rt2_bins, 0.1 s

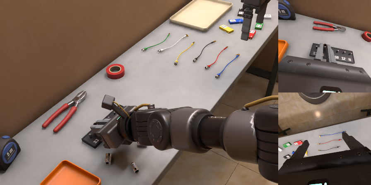R 497 32 942, 0 0 -100, 0 100 0, 110. L 698 537 836, 86 0 -50, 0 -100 0, 11. Camera 245 907 1429, 48 -59 -65, -80 -59 -6

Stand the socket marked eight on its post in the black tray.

0 128 128 128 128 128 128 0 128 127 127 128 128 128 255
